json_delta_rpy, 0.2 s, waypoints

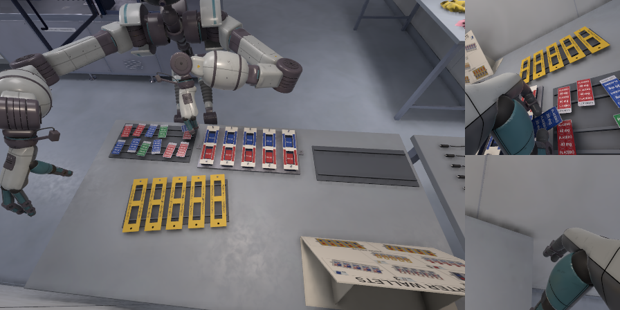R 948 -356 160, -1 0 -100, 86 -51 0, 119, tips 21 -14 152, 30 130 154, 6 130 155. L 645 67 72, 0 -1 -100, -98 -21 1, 14, tips 25 -34 133, 26 -82 135, 9 -54 81. Base. Camera 1284 214 761, -57 2 -82, 8 100 -3

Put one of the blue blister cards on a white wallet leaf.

{"right": {"position": {"x": 0.0, "y": -0.1, "z": -0.1}, "thumb": {"thumb_x": 0.0, "thumb_y": 0.1, "thumb_z": 0.0}, "index": {"index_x": 0.0, "index_y": -0.1, "index_z": 0.0}, "middle": {"middle_x": 0.0, "middle_y": -0.1, "middle_z": 0.0}}, "left": {"position": {"x": 4.6, "y": 19.5, "z": 0.0}, "rotation": {"roll": 0.9, "pitch": 0.4, "yaw": 21.5}, "grip": 0.00, "thumb": {"thumb_x": 0.4, "thumb_y": -2.5, "thumb_z": -1.2}, "index": {"index_x": 0.4, "index_y": 3.9, "index_z": -1.3}, "middle": {"middle_x": 0.0, "middle_y": -0.1, "middle_z": 0.0}}, "base": {"forward": -0.1, "left": 0.2, "turn_left": 0.0}}
